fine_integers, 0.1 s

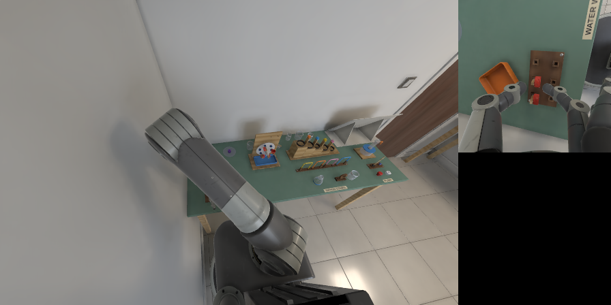R 455 164 99, 21 -17 -96, -98 -5 -21, 31, tips 0 -28 176, 30 125 157, 0 26 178, -30 124 157. Base. Camera 15 146 998, 61 -9 -79, -14 -99 0
45469,16415,9917,-22106,21510,-4254,3119,0,-2843,17596,3034,12490,15676,0,2606,17804,-3034,12449,15685,0,0,0

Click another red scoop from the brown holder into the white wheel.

45536,16456,9416,-22098,21514,-4248,3137,0,-2882,17607,3034,12463,15750,0,2654,17794,-3034,12419,15749,24,0,4
